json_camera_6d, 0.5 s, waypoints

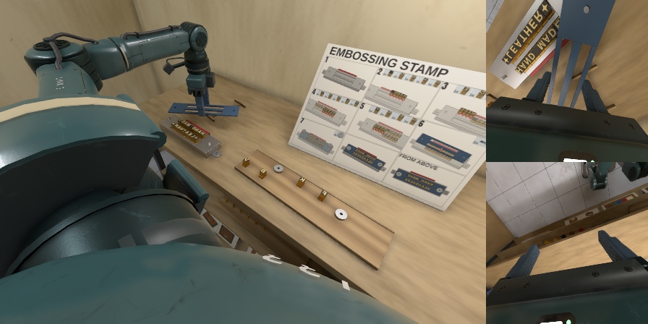R 438 300 -26, 0 68 73, -65 -55 52, 110. L -132 -187 681, 0 69 73, 9 -73 68, 58. Base. Head 49 47. Camera 443, 0 -68 -73
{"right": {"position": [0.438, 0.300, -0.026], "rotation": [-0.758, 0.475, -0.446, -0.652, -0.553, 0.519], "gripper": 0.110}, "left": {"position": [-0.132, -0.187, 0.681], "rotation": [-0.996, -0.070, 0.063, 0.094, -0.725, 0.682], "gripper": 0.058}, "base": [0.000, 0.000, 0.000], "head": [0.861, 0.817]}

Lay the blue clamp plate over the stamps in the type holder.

{"right": {"position": [0.438, 0.300, -0.026], "rotation": [-0.758, 0.475, -0.446, -0.652, -0.553, 0.519], "gripper": 0.110}, "left": {"position": [-0.176, -0.133, 0.644], "rotation": [-0.803, -0.433, 0.410, 0.596, -0.578, 0.558], "gripper": 0.048}, "base": [0.000, 0.000, 0.000], "head": [0.861, 0.817]}
